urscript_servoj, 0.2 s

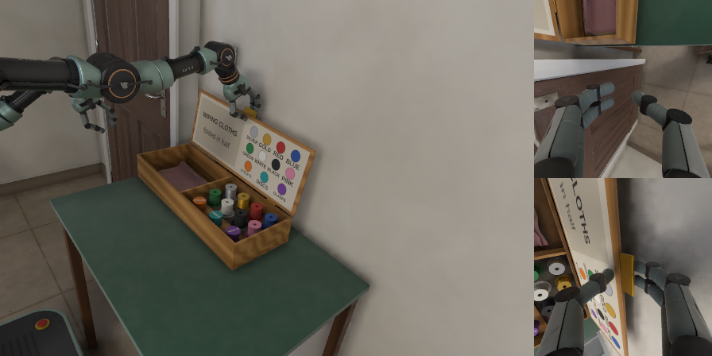R joints 75 -8 26 -6 -66 7, 835 -147 327, 58 2 -82, 82 1 58, 23, tips 0 -21 145, 12 20 147, -12 20 146. L joints 0 4 127 7 -97 3, 492 233 188, 50 -6 -86, -87 -1 -50, 24, tips 0 21 145, 12 -20 146, -12 -20 147. Torso joints 776. Base. Camera 115 -1012 736, 61 62 -50, 76 -64 13
servoj([1.3003, -0.1407, 0.4624, -0.1007, -1.1503, 0.1160]) # right
rq_move(208) # right
set_thumb([0.000, -0.021, 0.145]) # right
set_index([0.012, 0.020, 0.147]) # right
set_middle([-0.012, 0.020, 0.146]) # right
servoj([0.0057, 0.0659, 2.2113, 0.1226, -1.6843, 0.0595]) # left
rq_move(206) # left
set_thumb([0.000, 0.021, 0.145]) # left
set_index([0.012, -0.020, 0.146]) # left
set_middle([-0.012, -0.020, 0.147]) # left
set_torso([0.776])
set_base([0.000, 0.000, 0.0000])

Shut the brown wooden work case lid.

servoj([1.2220, -0.1420, 0.6165, -0.0975, -1.2155, 0.0953]) # right
rq_move(206) # right
set_thumb([0.000, -0.021, 0.146]) # right
set_middle([-0.012, 0.020, 0.147]) # right
set_thumb([0.000, 0.022, 0.145]) # left
set_middle([-0.012, -0.021, 0.147]) # left
set_base([0.000, 0.000, 0.0001])
